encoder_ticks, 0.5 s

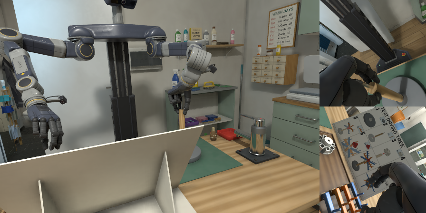R joints 68 95 -128 91 29 1 45, 545 -334 166, 34 -9 -94, 78 59 22, 46, tips 15 17 124, 24 77 125, 6 77 125, -10 40 66, -21 39 60. L joints 17 84 -98 43 115 -110 -139, 505 157 202, -1 0 -100, 98 22 -1, 16, tips 15 -30 124, 24 -61 125, 6 -62 126, -10 -43 56, -22 -42 51. Torso joints 710. Base. Camera 1178 -178 402, -92 32 -23, 34 94 -5
2821,3129,591,3087,2383,2059,2562,46,15,17,124,24,77,125,6,77,125,-10,40,66,-21,39,60,2239,3005,936,2532,3360,800,463,16,15,-30,124,24,-61,125,6,-62,126,-10,-43,56,-22,-42,51,710,0,0,2048

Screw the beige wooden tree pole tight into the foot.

2821,3128,591,3087,2383,2058,2562,46,15,16,124,24,77,125,6,77,125,-10,40,66,-21,39,60,2270,2985,990,2551,3345,818,554,21,15,-27,124,24,-64,126,6,-65,126,-10,-43,55,-21,-42,51,710,0,0,2048
